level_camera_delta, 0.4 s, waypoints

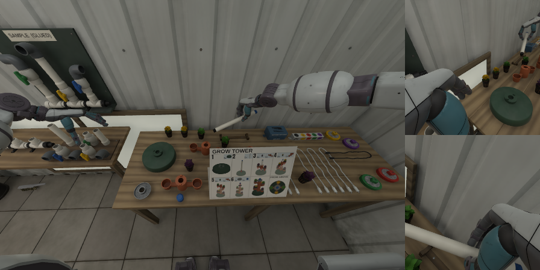R 249 567 649, -5 100 -1, -30 -1 95, 19, tips 22 39 152, 29 77 154, 6 79 154. L -560 504 460, 38 90 -20, -47 0 -88, 119, tips 22 14 152, 30 -130 154, 6 -130 154. Base. Camera 785, 0 75 66, 100 0 0

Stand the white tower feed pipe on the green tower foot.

R395446467513458474485t503526491i500483494m500490496 L500499500500500500500 B500500500
